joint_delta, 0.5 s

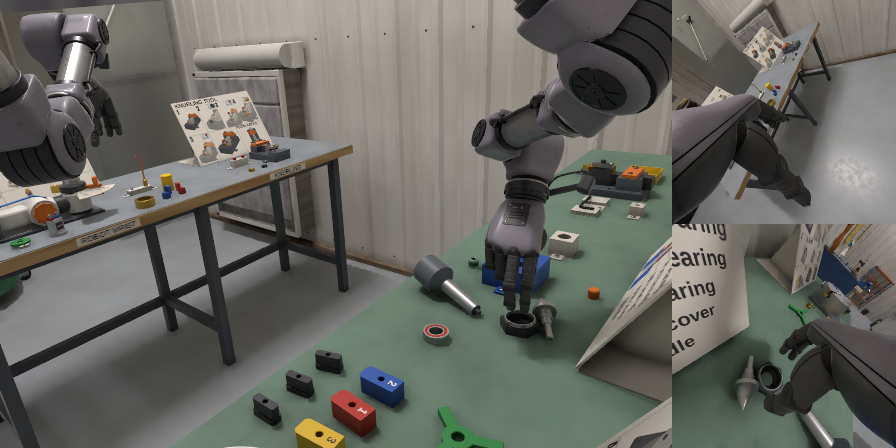R joints -26 45 96 66 -97 -142, 140 -473 62, 0 0 -100, -81 59 0, 66, tips 15 7 124, 24 87 126, 5 87 125, -11 40 66, -27 37 60. L joints 22 -5 102 -5 -87 -1, 574 244 294, 0 0 -100, -100 0 0, 96, tips 15 12 123, 26 -105 124, 5 -106 125, -16 -106 122, -40 -102 103. Torso joints 645. Base. Camera -506 -151 455, 93 -6 -36, -10 -99 -8

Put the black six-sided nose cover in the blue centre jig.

R537432425427497445501t500500500i500500500m500500500r500500499l500500499 B500500500
